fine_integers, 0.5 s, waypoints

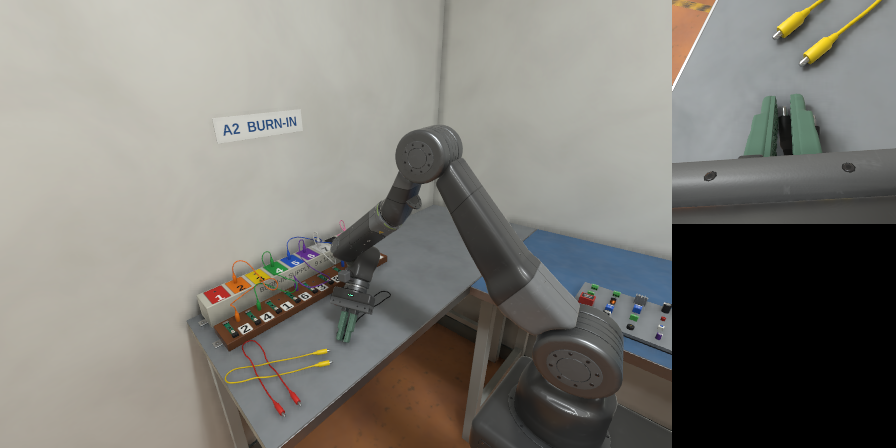R 495 177 817, -28 65 -71, 92 40 0, 11. Base. Camera 4 563 1406, 72 -57 -39, -64 -76 -7
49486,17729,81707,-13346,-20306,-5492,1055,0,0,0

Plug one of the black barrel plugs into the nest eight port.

48728,17420,82845,-13347,-20304,-5492,11,4,3,1
